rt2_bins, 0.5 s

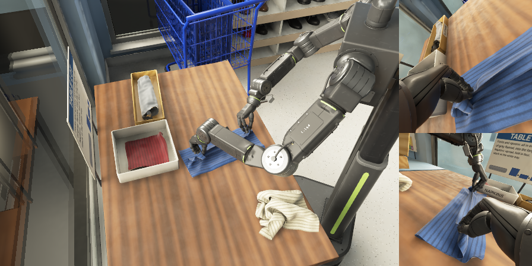R 392 102 849, -30 41 -86, 64 76 14, 0, tips 12 31 105, 16 41 105, 3 40 107, -10 38 102, -23 40 92. L 523 282 849, -15 8 -99, -85 50 17, 0, tips 11 -33 105, 20 -39 104, 2 -42 106, -11 -38 102, -23 -40 92. Base. Camera 133 1060 1906, 31 -60 -74, -90 -43 -3

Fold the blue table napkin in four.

0 132 124 115 128 128 128 254 128 128 128 128 128 128 128 128 128 128 128 128 128 128 128 132 125 115 128 128 128 255 128 128 128 128 128 128 128 128 128 128 128 128 128 128 128 128 128 128
